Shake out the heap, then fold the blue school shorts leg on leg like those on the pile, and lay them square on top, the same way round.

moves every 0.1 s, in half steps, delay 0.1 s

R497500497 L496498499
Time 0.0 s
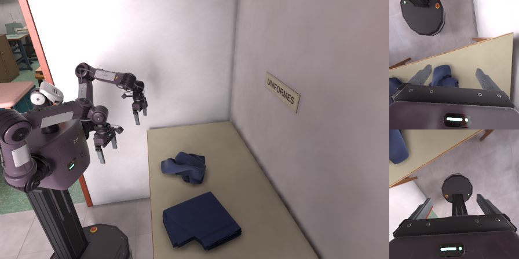C532 R394681489500600500481500402110e348602423 L415686585500600500519500598110e340615599

B503502505
R498498499 L499498498 B510507517
B519514533
B527520548
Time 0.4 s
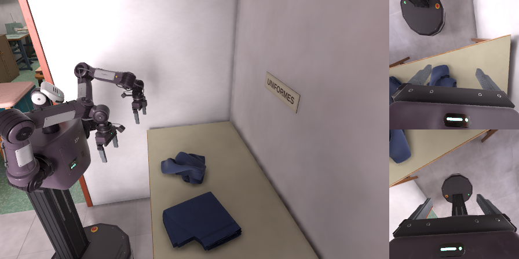C532 R398681494500600500486500401110e357601427 L414686591500600500514500599110e340614602

R505502505 B534525559
B537528565
B537529566
B534527562
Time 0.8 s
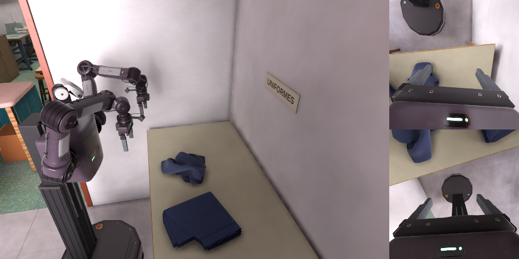C532 R415682517500600500503500400110e380602439 L414686615499600500497500600110e338614610

B530523554
B524517543
B515511528
B506505511
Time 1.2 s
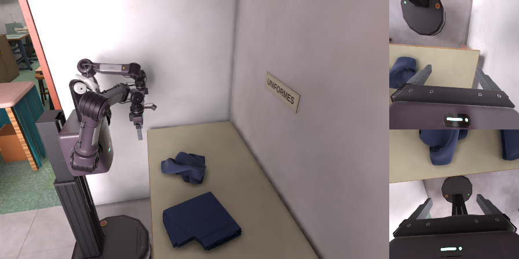C532 R424681540500600499519499402110e405602460 L408686637500600499482501598110e332615621

hold
hold
hold
L501502502
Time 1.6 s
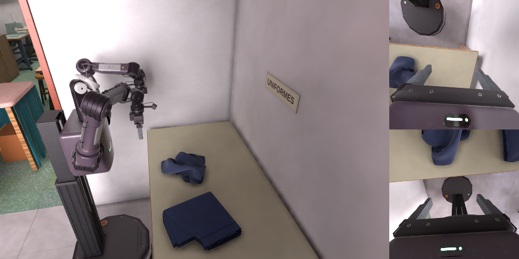C532 R423681539500600500519500402110e406602460 L407686636500600500481500598110e332615621

hold
hold
hold
hold
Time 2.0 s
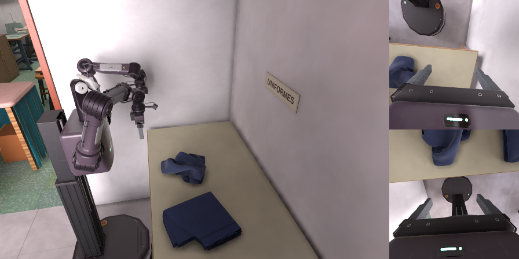C532 R424682540500600500519500402110e406602461 L407686637500600500481500598110e333615621

R497496497 L497496497
R499490498e501490504 L498488499e504488501
R500478500e503476505 L500476500e504476501
R499466498e503464505 L499466498e503464503
